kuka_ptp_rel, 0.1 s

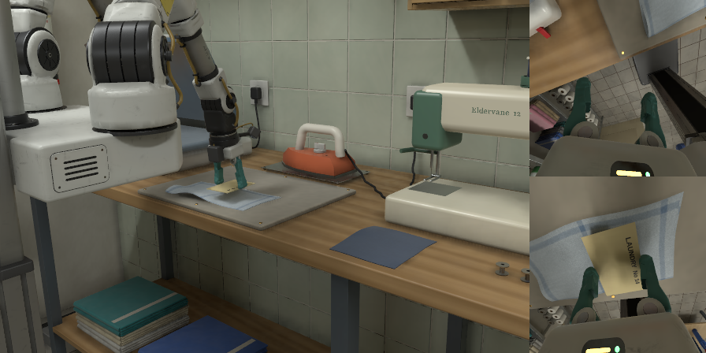R joints -44 52 -16 102 23 22 8, 439 24 55, 13 0 -99, 8 -100 1, 58. L joints 26 13 8 133 -3 34 -53, 347 273 184, 0 0 -100, -61 -79 0, 72. Torso joints 752. Camera -418 -912 395, 70 67 -25, 69 -73 -3

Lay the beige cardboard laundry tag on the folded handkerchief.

R: PTP_REL {A1 -0.26, A2 1.47, A3 0.30, A4 -1.87, A5 0.06, A6 0.69, A7 0.57}
R: GRIP(56.2)
